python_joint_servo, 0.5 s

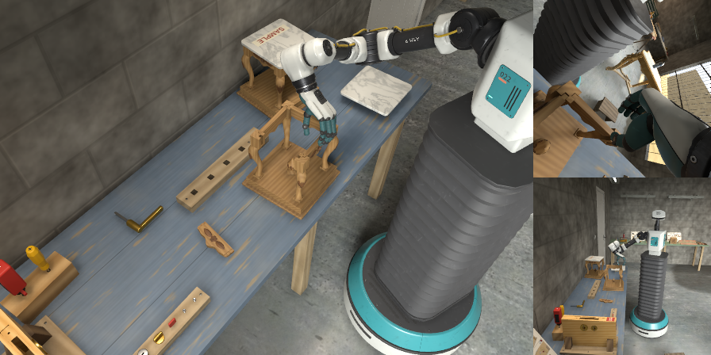R joints 16 51 114 99 -101 -88, 392 -293 290, 30 15 -94, -46 89 0, 40, tips 15 19 124, 21 74 125, 4 74 125, -13 75 122, -27 77 109. Torso joints 457. Base. Camera 982 422 1268, -32 -53 -79, -86 51 0
arm.servo_j([0.279, 0.897, 1.984, 1.728, -1.767, -1.541])
arm.gripper.move(0.040)
arm.move_thumb(0.015, 0.019, 0.124)
arm.move_index(0.021, 0.074, 0.125)
arm.move_middle(0.004, 0.074, 0.125)
arm.move_ring(-0.013, 0.075, 0.122)
arm.move_little(-0.027, 0.077, 0.109)
torso.move(0.457)
base.move(0.000, 0.000, 0.000)

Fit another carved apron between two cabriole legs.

arm.servo_j([0.263, 0.866, 1.958, 1.690, -1.774, -1.581])
arm.move_index(0.021, 0.075, 0.125)
arm.move_little(-0.028, 0.077, 0.109)
